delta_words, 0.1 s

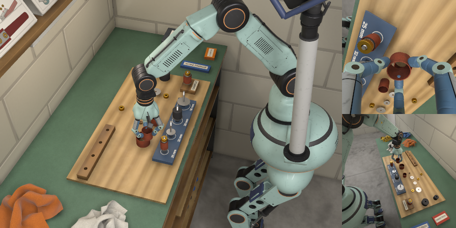R -89 1152 1115, 0 100 0, -95 0 31, 36, tips 0 -26 146, 23 13 145, -23 13 145. Base. Camera 1268, 0 69 72, 100 0 0

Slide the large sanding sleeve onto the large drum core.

R right 28 up 16 away 40 tipaway 0 close 15t500511496i485492494m515491493 B500500500
